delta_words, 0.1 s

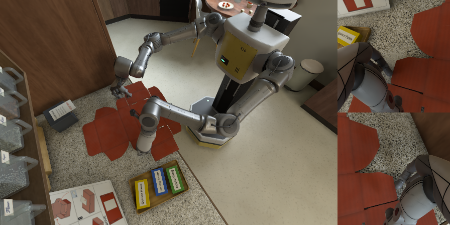R -267 727 548, 28 95 -14, -93 30 22, 26, tips 15 23 122, 16 83 124, 7 47 81, -11 44 71. L -114 727 263, 4 95 31, 33 -30 89, 27, tips 15 -22 122, 16 -83 124, 6 -47 80, -11 -43 71. Base. Camera 1647, 0 85 52, 100 0 0

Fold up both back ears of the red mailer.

R right 4 up 19 near 6 tipnear 2 ccw 1 tipright 1 close 3t500500500i501494499m500500500r500500500 L left 3 up 20 away 7 tipaway 2 cw 1 tipleft 1 close 3t501500500i501506499m500500500r500499500 B500500500
